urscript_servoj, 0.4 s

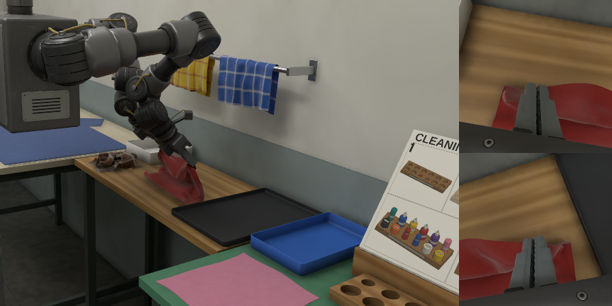R joints 102 0 -137 128 -76 -49 49, 497 -154 116, 66 -6 -75, -8 -100 0, 2. L joints 97 -4 -123 115 -73 -46 27, 516 37 118, 65 -7 -75, -11 -99 0, 2. Torso joints 746. Base. Camera -409 -1453 598, 61 75 -27, 78 -62 5
servoj([1.7719, -0.0056, -2.3834, 2.2309, -1.3218, -0.8520, 0.8540]) # right
rq_move(250) # right
servoj([1.6942, -0.0653, -2.1507, 2.0102, -1.2826, -0.7943, 0.4660]) # left
rq_move(250) # left
set_torso([0.746])
set_base([0.000, 0.000, 0.0000])

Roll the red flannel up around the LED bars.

servoj([1.7605, -0.0257, -2.3979, 2.2983, -1.3367, -0.8804, 0.8841]) # right
rq_move(252) # right
servoj([1.6847, -0.0537, -2.1582, 2.0889, -1.2853, -0.8210, 0.4683]) # left
rq_move(251) # left
set_base([0.000, 0.000, -0.0003])
